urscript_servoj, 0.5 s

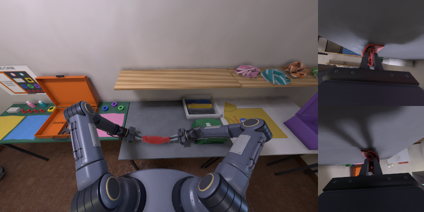R joints 43 72 25 99 17 31 47, 422 -97 41, 3 84 -54, -100 6 4, 14. L joints 23 68 -5 92 49 53 23, 430 139 40, -3 -84 -55, 100 -1 -4, 15. Torso joints 591. Base. Head 0 48. Camera 52 0 843, 67 0 -74, 0 -100 0
servoj([0.7534, 1.2581, 0.4347, 1.7276, 0.2991, 0.5324, 0.8203]) # right
rq_move(222) # right
servoj([0.4023, 1.1804, -0.0940, 1.6078, 0.8475, 0.9183, 0.4080]) # left
rq_move(220) # left
set_torso([0.591])
set_base([0.000, 0.000, 0.0000])
set_head([0.0019, 0.8368])

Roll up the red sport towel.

servoj([0.6881, 1.2446, 0.3719, 1.6985, 0.3997, 0.5622, 1.1079]) # right
rq_move(224) # right
servoj([0.3463, 1.1952, -0.1590, 1.5822, 0.9097, 0.9573, 0.7386]) # left
rq_move(223) # left
set_torso([0.593])
set_head([0.0045, 0.8361])
